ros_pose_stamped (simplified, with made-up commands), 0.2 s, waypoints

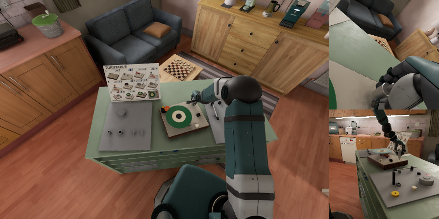R 590 332 98, 0 0 -100, 86 51 0, 16, tips 15 29 124, 24 61 125, 7 60 125. Base. Head 32 58. Camera -2 210 903, 45 28 -85, 53 -85 0
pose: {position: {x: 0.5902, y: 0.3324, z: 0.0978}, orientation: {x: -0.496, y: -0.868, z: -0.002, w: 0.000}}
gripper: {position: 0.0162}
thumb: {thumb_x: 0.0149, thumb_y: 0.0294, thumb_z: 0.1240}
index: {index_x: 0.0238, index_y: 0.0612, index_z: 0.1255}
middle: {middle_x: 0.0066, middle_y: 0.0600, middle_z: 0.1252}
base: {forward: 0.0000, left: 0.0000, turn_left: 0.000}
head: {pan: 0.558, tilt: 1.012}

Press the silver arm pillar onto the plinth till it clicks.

pose: {position: {x: 0.5889, y: 0.3311, z: 0.0966}, orientation: {x: -0.497, y: -0.868, z: 0.000, w: 0.000}}
gripper: {position: 0.0014}
thumb: {thumb_x: 0.0161, thumb_y: 0.0424, thumb_z: 0.1209}
index: {index_x: 0.0226, index_y: 0.0550, index_z: 0.1235}
middle: {middle_x: 0.0062, middle_y: 0.0555, middle_z: 0.1233}
head: {pan: 0.561, tilt: 1.012}
